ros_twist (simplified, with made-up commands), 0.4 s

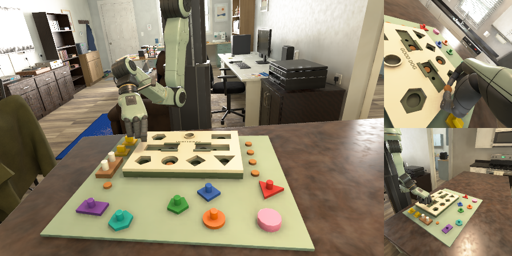R 537 -72 69, 4 1 -100, 91 41 4, 8, tips 22 36 129, 24 73 131, 8 53 82, -13 50 73. Base. Camera 1224 211 426, -90 -14 -41, -12 99 -7

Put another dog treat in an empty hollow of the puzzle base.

twist: {linear: {x: -0.156, y: 0.073, z: -0.042}, angular: {x: 0.01, y: 0.01, z: -0.23}}
gripper: {position: 0.005}
thumb: {thumb_x: 0.000, thumb_y: 0.000, thumb_z: 0.000}
index: {index_x: 0.000, index_y: 0.000, index_z: 0.000}
middle: {middle_x: 0.000, middle_y: 0.000, middle_z: 0.000}
ring: {ring_x: 0.000, ring_y: 0.000, ring_z: 0.000}
cmd_vel: {linear: {x: 0.000, y: 0.000}, angular: {z: 0.000}}
